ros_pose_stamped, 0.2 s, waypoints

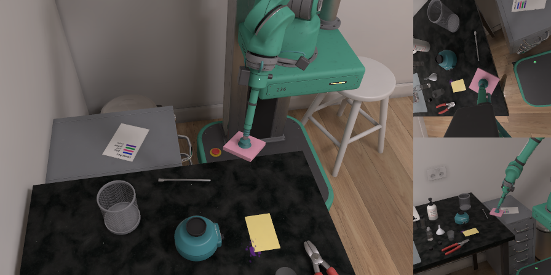R 385 -207 832, 33 -19 -92, -93 12 -36, 0. Camera 997 -400 1571, -66 11 -74, 16 99 0
pose: {position: {x: 0.3853, y: -0.2067, z: 0.8324}, orientation: {x: -0.637, y: 0.746, z: -0.184, w: 0.065}}
gripper: {position: 0.0000}

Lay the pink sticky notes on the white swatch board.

pose: {position: {x: 0.3486, y: -0.2508, z: 0.8324}, orientation: {x: -0.572, y: 0.795, z: -0.195, w: 0.049}}
